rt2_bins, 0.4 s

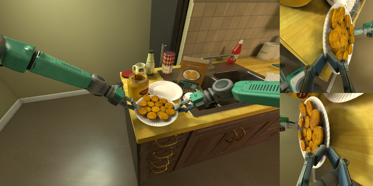R 570 -94 60, -8 78 -62, 5 -62 -79, 4. L 546 127 60, 8 -79 -61, 6 -60 79, 4. Base. Camera 131 17 488, 77 15 -62, 19 -98 0

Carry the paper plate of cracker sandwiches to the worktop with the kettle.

0 95 129 150 129 127 84 255 134 129 150 128 127 85 255 128 128 128
